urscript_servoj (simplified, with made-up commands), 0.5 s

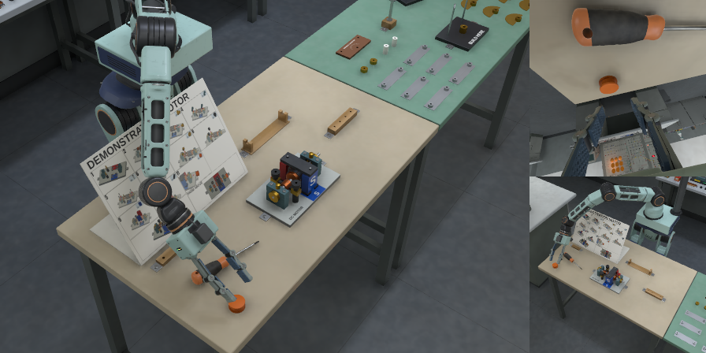R joints 40 69 -10 65 83 42 69, 674 -421 75, 73 8 -68, -9 100 1, 53. Torso joints 412. Base. Camera 1270 -1074 1301, -44 56 -71, 79 62 0
servoj([0.6966, 1.2113, -0.1709, 1.1398, 1.4526, 0.7249, 1.2035])
rq_move(156)
set_torso([0.412])
set_base([0.000, 0.000, 0.0000])

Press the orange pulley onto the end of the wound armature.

servoj([0.7072, 1.2271, -0.1388, 1.1553, 1.5148, 0.6677, 1.1449])
